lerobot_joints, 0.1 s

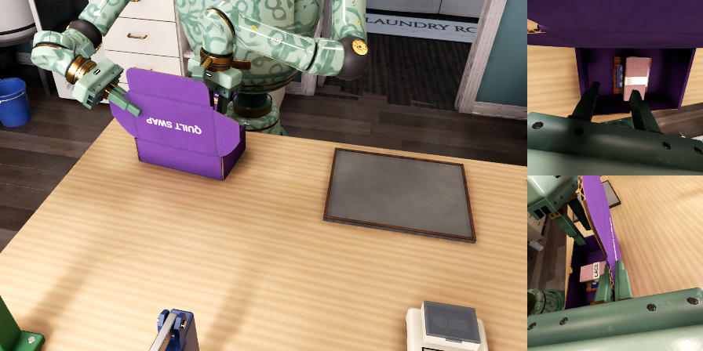R joints 34 35 -20 97 122 -94 -24, 483 -148 1033, 9 86 -50, 99 -14 -6, 2. L joints 63 13 -63 101 104 -128 98, 437 -1 1007, 8 -15 -98, -36 -93 11, 45. Torso joints 388. Base. Camera 1326 295 1588, -76 -15 -63, -20 98 1
{"right_j1.pos": 33.5, "right_j2.pos": 34.5, "right_j3.pos": -19.8, "right_j4.pos": 97.2, "right_j5.pos": 122.0, "right_j6.pos": -94.5, "right_j7.pos": -23.9, "right_grip.pos": 2, "left_j1.pos": 63.3, "left_j2.pos": 13.0, "left_j3.pos": -62.8, "left_j4.pos": 100.6, "left_j5.pos": 104.5, "left_j6.pos": -127.7, "left_j7.pos": 98.5, "left_grip.pos": 41, "t1.pos": 388.0, "forward.pos": 0.0, "left.pos": 0.0, "turn_left.pos": 0.0}

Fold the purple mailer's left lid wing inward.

{"right_j1.pos": 33.6, "right_j2.pos": 34.5, "right_j3.pos": -19.9, "right_j4.pos": 97.1, "right_j5.pos": 122.0, "right_j6.pos": -94.6, "right_j7.pos": -23.8, "right_grip.pos": 0, "left_j1.pos": 54.0, "left_j2.pos": 22.1, "left_j3.pos": -50.2, "left_j4.pos": 108.9, "left_j5.pos": 100.5, "left_j6.pos": -120.4, "left_j7.pos": 71.7, "left_grip.pos": 38, "t1.pos": 388.0, "forward.pos": 0.2, "left.pos": 0.0, "turn_left.pos": 0.0}
